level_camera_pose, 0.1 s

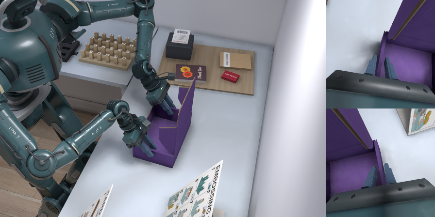R -21 1106 886, 54 82 -19, -34 0 -94, 22. L 53 1108 1096, 55 81 -20, -34 0 -94, 22. Base. Camera 1170, 1 71 71, 100 -2 0
R495776471554582481466500406022 L513777524555581480466500406022 B500500500

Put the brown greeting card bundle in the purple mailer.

R495776472 L513777524555582480466500406022
